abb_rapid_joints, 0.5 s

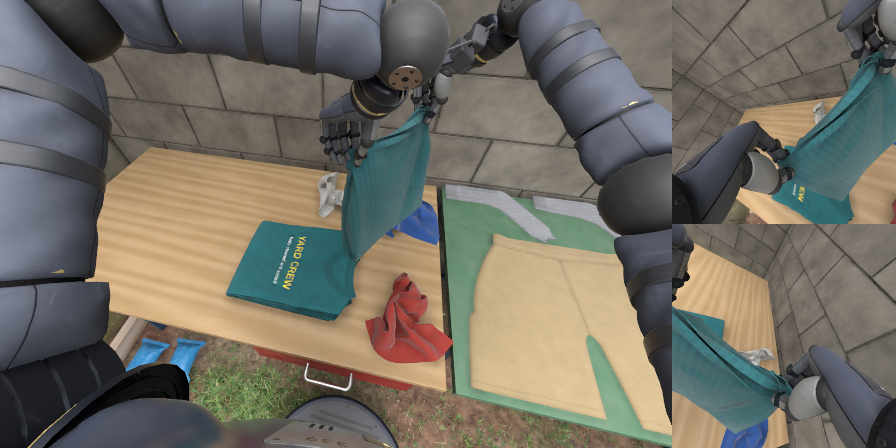R joints 91 9 -60 46 85 -79 -27, 691 -20 1226, 0 0 -100, 48 88 0, 2, tips 17 33 125, 23 51 126, 4 49 126, -13 47 122, -28 49 109. L joints 122 21 -104 105 87 -101 121, 507 89 1227, 0 0 -100, -73 -69 0, 0, tips 15 -37 124, 21 -54 127, 7 -51 126, -13 -47 121, -27 -49 109. Torso joints 795. Base. Head 15 50. Camera 125 20 1502, 62 17 -77, 26 -97 0
T_ROB_R: MoveAbsJ [91.1,9.0,-59.6,45.6,85.5,-79.1,-27.1], vmax, fine, tool0;
T_ROB_R: g_MoveTo 2.3;
T_ROB_R: Set_thumb [17.1,32.7,124.9];
T_ROB_R: Set_index [22.6,51.0,125.9];
T_ROB_R: Set_middle [3.7,49.0,126.1];
T_ROB_R: Set_ring [-12.6,46.6,122.1];
T_ROB_R: Set_little [-28.0,49.0,109.4];
T_ROB_L: MoveAbsJ [122.2,21.1,-104.1,105.1,87.1,-100.9,120.7], vmax, fine, tool0;
T_ROB_L: g_MoveTo 0.2;
T_ROB_L: Set_thumb [15.2,-37.4,124.3];
T_ROB_L: Set_index [21.2,-53.8,126.6];
T_ROB_L: Set_middle [6.5,-51.4,126.5];
T_ROB_L: Set_ring [-12.5,-47.2,121.2];
T_ROB_L: Set_little [-27.3,-49.3,109.1];
Set_torso [795.0];
Set_base [0.0,0.0,0.0];
Set_head [15.1,50.0];

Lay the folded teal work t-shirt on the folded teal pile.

T_ROB_R: MoveAbsJ [91.1,9.2,-59.6,45.9,85.5,-79.1,-26.9], vmax, fine, tool0;
T_ROB_R: g_MoveTo 0.0;
T_ROB_R: Set_thumb [19.5,67.9,108.6];
T_ROB_R: Set_index [18.4,30.4,116.0];
T_ROB_R: Set_middle [5.4,38.6,119.7];
T_ROB_R: Set_ring [-12.6,46.5,122.1];
T_ROB_R: Set_little [-27.9,49.0,109.4];
T_ROB_L: MoveAbsJ [122.3,21.0,-104.0,105.0,87.2,-101.0,120.7], vmax, fine, tool0;
T_ROB_L: g_MoveTo 0.0;
T_ROB_L: Set_thumb [19.0,-70.4,108.0];
T_ROB_L: Set_index [19.5,-31.3,116.4];
T_ROB_L: Set_middle [4.4,-40.6,120.6];
T_ROB_L: Set_ring [-12.5,-47.0,121.1];
T_ROB_L: Set_little [-27.1,-49.9,109.0];
Set_base [4.1,0.5,15.4];
